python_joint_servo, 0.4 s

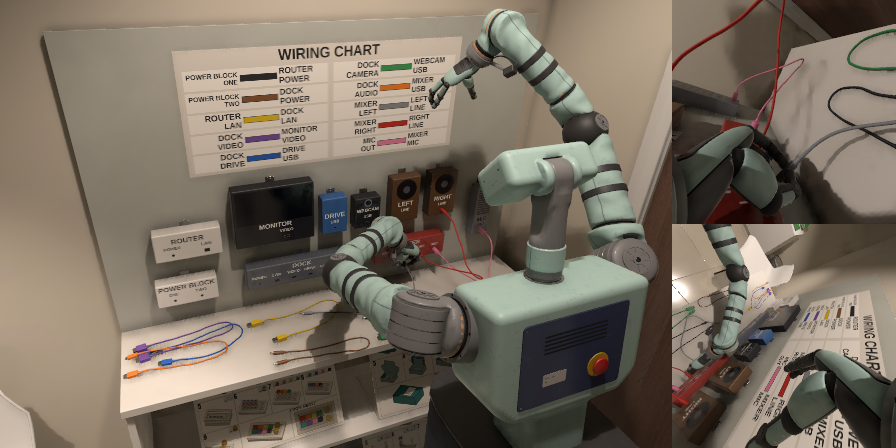R joints 141 44 -69 50 145 -116 -1, 535 -82 606, 44 -29 -85, 27 94 -19, 81, tips 13 -10 103, 18 89 104, 3 90 105. L joints 81 27 -67 65 102 -54 -35, 619 -38 73, 32 0 -95, 0 100 0, 0, tips 16 -30 90, 16 -46 91, 6 -38 52. Torso joints 204. Base. Camera -504 613 921, 82 -31 -48, -35 -94 1
right.servo_j([2.465, 0.764, -1.197, 0.867, 2.523, -2.031, -0.020])
right.gripper.move(0.081)
right.move_thumb(0.013, -0.010, 0.103)
right.move_index(0.018, 0.089, 0.104)
right.move_middle(0.003, 0.090, 0.105)
left.servo_j([1.422, 0.470, -1.162, 1.129, 1.785, -0.949, -0.606])
left.gripper.move(0.000)
left.move_thumb(0.016, -0.030, 0.090)
left.move_index(0.016, -0.046, 0.091)
left.move_middle(0.006, -0.038, 0.052)
torso.move(0.204)
base.move(0.000, 0.000, 0.000)

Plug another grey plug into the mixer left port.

left.servo_j([1.421, 0.465, -1.160, 1.119, 1.787, -0.948, -0.613])
left.move_thumb(0.017, -0.036, 0.088)
left.move_index(0.017, -0.037, 0.086)
